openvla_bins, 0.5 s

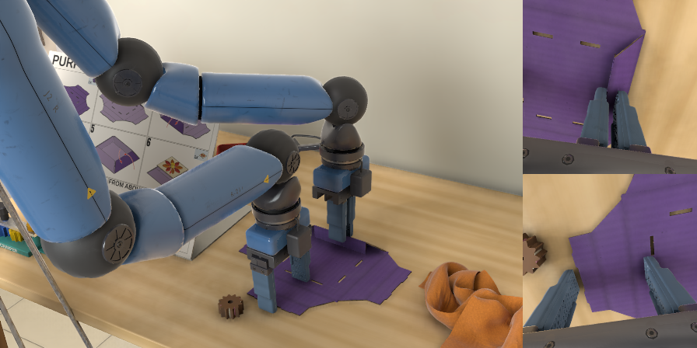R 34 170 1160, 9 87 49, 60 -44 67, 75. L 130 92 1261, 3 90 42, 61 -35 71, 11. Base. Camera 710, -7 -88 -47

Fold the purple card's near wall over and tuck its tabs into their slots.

133 126 133 129 129 128 203 128 128 128 128 128 128 23 128 128 128
